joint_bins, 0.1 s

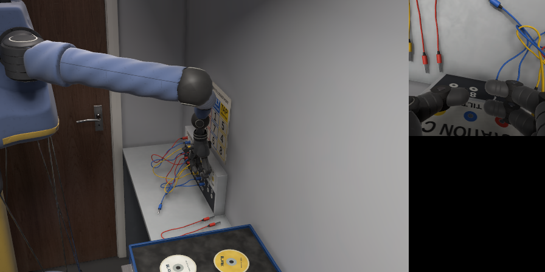R joints 90 46 -117 105 -64 -10 60, 716 -307 165, 5 -2 -100, 5 100 -2, 20, tips 0 -22 159, 15 20 160, -15 21 160. Torso joints 946. Base. Camera -65 -1661 1144, 45 77 -45, 88 -48 6

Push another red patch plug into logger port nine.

123 133 126 124 134 126 116 34 128 128 128 128 128 128 128 128 128 129 128 128 128
